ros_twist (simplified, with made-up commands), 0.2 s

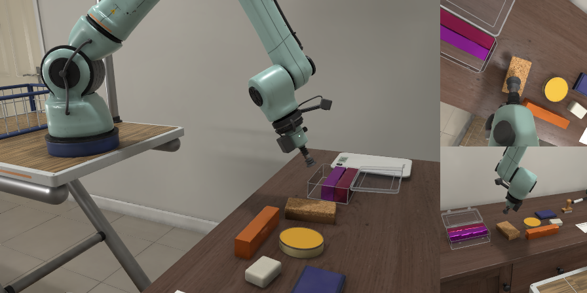R 786 120 119, 46 13 -88, 62 -75 22, 40. Camera 996 -682 395, -47 84 -27, 88 48 -3

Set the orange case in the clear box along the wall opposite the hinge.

twist: {linear: {x: -0.099, y: -0.201, z: 0.002}, angular: {x: -0.22, y: -0.10, z: -0.04}}
gripper: {position: 0.040}
